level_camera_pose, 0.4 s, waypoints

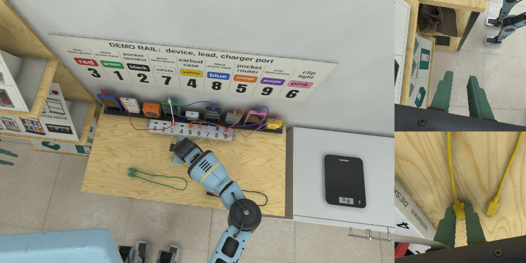R -89 1103 262, -21 95 23, -21 19 -96, 15. L -711 955 189, 40 91 -11, -24 -1 -97, 22. Base. Camera 1123, 0 95 30, 100 0 0
R478776316479595523479519404015 L322739297540591489476499403022 B500500500

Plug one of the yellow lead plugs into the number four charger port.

R479773318503592538521537410000
